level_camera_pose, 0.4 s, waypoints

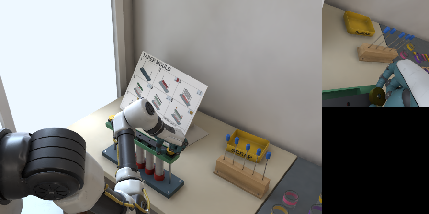R 47 782 865, 0 100 0, 98 0 22, 18, tips 16 24 107, 17 69 108, 7 45 62, -10 41 56, -22 42 51. Base. Camera 1729, 1 56 83, 100 -1 0
R512696466500600500598500522018t500500500i500500500m500500500r500500500l500500500 B500500500

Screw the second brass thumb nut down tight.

R512695466500600500584500555019i500501500m500498508r500499506l500498504
